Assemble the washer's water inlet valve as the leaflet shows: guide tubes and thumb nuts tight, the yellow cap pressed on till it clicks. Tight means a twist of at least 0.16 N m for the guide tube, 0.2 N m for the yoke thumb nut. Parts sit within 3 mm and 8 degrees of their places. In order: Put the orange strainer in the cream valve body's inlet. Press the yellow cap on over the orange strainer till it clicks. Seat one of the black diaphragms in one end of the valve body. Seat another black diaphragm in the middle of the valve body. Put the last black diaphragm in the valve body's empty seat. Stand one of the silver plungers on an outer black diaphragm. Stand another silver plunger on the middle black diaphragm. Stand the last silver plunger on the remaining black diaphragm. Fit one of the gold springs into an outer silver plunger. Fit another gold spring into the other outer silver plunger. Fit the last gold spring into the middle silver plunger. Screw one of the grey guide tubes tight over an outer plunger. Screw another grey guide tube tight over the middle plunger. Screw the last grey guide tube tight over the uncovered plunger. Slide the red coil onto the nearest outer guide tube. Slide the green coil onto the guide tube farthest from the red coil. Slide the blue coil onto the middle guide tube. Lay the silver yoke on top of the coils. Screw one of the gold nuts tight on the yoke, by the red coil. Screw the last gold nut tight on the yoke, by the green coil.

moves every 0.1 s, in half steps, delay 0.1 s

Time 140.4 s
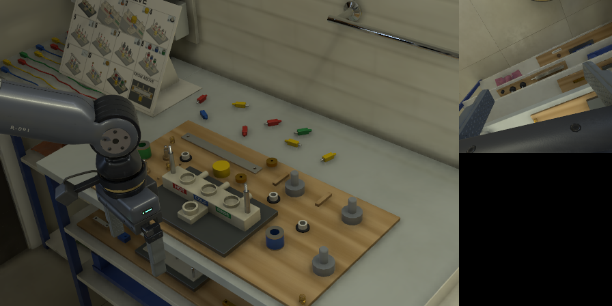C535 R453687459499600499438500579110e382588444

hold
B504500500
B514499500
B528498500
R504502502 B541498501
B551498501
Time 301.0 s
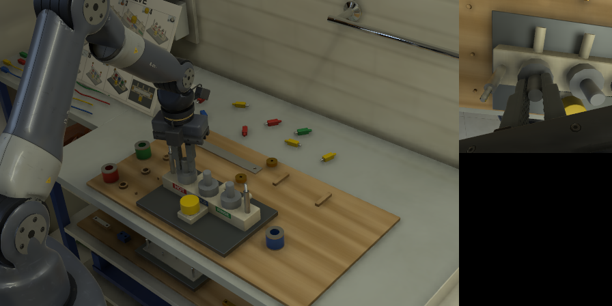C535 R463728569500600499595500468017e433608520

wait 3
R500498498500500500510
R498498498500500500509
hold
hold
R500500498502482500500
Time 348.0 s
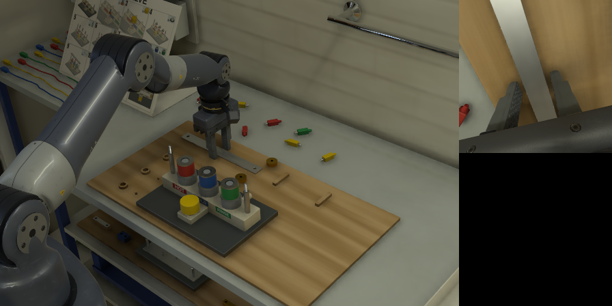C535 R480747609500600500431500427037e444649544

hold
hold
hold
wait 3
R500486498
R500472496
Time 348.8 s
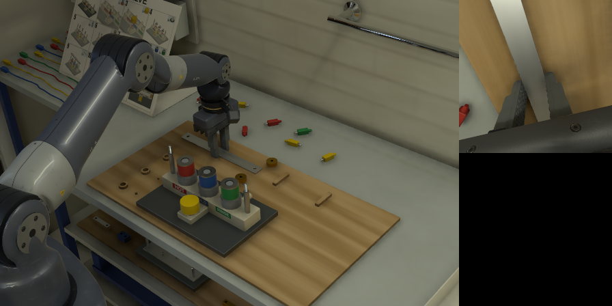C535 R480747609500600499431500427025e444649544

R499456482
R496444464
R493440442
R492442425
R493446417
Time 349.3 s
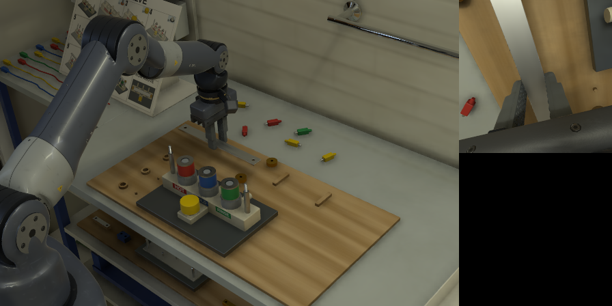C535 R479736602500600500431500427025e442635539

R493446415
R491448417
R493448417
R493448417
R493448417
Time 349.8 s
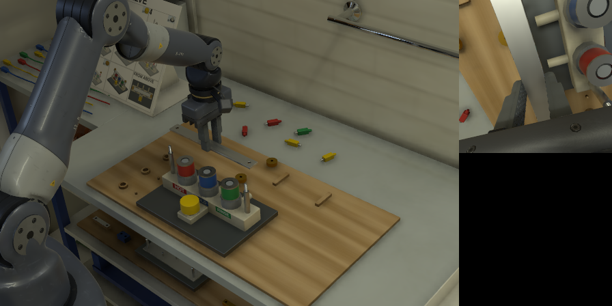C535 R477723582500600500431500427025e439614523

R491456417
R492470421
R495490442500498500500
R498508466
R497510484
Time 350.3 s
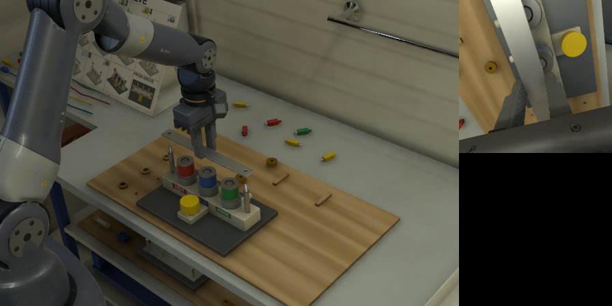C535 R475713560500600500432500427025e434601509

hold
hold
hold
R500508498
R500516498
